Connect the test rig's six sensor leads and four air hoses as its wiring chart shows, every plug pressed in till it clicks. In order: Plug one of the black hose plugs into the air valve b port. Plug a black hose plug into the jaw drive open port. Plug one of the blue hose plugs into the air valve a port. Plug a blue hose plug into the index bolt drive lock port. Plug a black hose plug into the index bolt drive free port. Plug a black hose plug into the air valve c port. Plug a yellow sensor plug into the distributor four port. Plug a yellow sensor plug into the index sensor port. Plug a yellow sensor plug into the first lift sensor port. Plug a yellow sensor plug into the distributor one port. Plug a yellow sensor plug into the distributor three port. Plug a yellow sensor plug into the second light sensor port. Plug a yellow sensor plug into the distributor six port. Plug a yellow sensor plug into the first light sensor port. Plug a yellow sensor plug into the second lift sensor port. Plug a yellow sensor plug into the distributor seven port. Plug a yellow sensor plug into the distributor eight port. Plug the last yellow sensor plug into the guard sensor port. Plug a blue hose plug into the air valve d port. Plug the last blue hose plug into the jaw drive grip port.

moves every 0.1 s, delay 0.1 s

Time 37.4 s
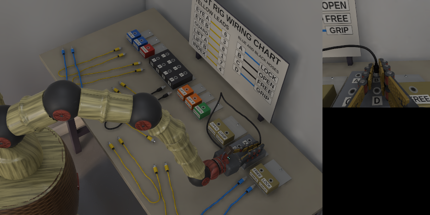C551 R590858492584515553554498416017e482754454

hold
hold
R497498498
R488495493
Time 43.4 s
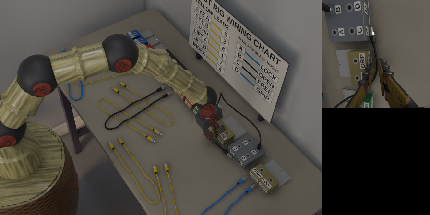C551 R550865510518598512418522447013e466721479

R500510499
R499508499500500499500
R499506499
R499503499
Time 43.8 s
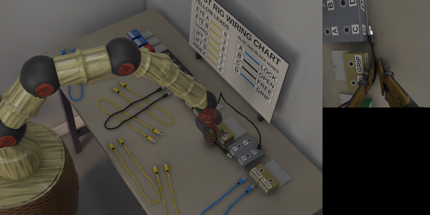C551 R550870510519597512418523447013e468725479

R499502499500500500500
R498503498499500502500
R497504498497500505500
R496504497495500508500
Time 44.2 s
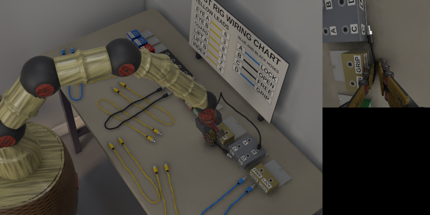C551 R550870510517598511418520446012e469726479

R496504497494500509488
R496503497
Re509506505
hold
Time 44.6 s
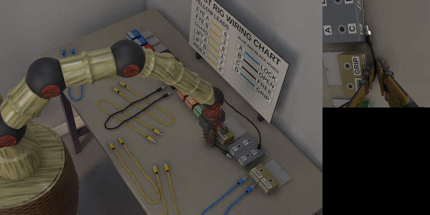C551 R549871509508600505417510446009e471729481

hold
hold
R497502498499500501500
hold
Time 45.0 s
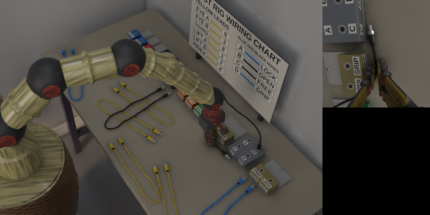C551 R549871509508600505417510446005e471728481

R496502498
R495500497
R494497496499500502500
R493494495
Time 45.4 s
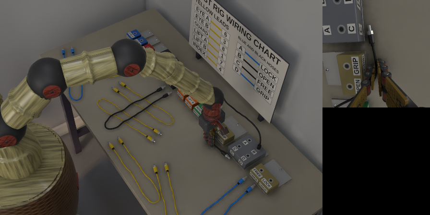C551 R549871509507600505416509446005e471728481

R495491496499500502500
R495492497
hold
hold
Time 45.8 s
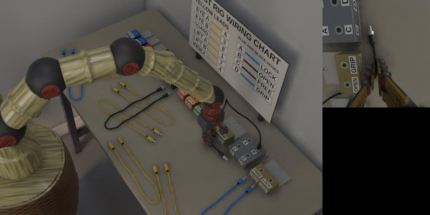C551 R547869508505600503416506446005e471727481

hold
hold
hold
hold
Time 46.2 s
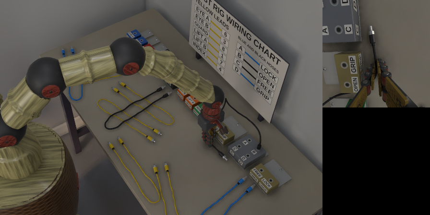C551 R547869508505600503416506446005e471727481

hold
hold
hold
hold
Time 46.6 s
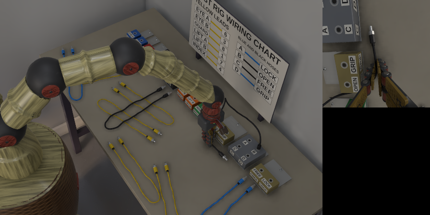C551 R547869508505600503416506446005e471727481

hold
hold
hold
R493497497
R486495495499500500500
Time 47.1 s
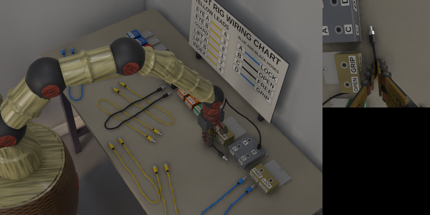C551 R547869508505600503416506446005e471727481

R479494492499500501500
R474494490499500502500
R470497488499500503500
R471499488498500503500
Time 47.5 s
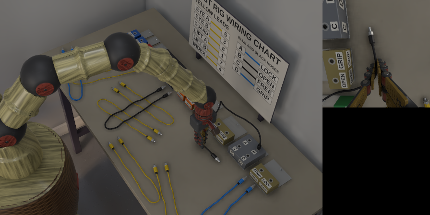C551 R537867505503600502416504446005e467721480

R476502491
R482505493499500502500
R489507496
R496507498500500501523
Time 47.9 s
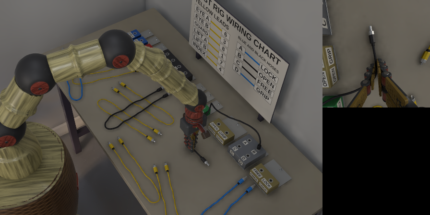C551 R528869502500600500416500446005e465718480

R499504499500500500500
hold
hold
hold
